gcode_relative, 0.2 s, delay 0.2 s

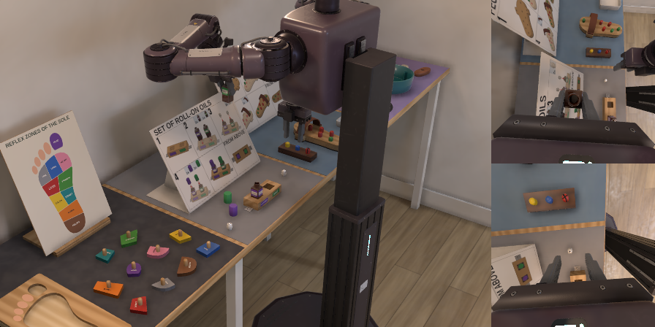R 226 -98 152, 0 0 -100, -99 -10 0, 46. L 417 34 317, 3 -42 -91, -100 -7 0, 29. Base. Camera -953 1505 1196, 57 -65 -50, -75 -66 0

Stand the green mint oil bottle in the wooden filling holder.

T2 G91 G1 X-46.1 Y5.0 Z-32.1 A0.0 B-0.1 C0.7 S0.0
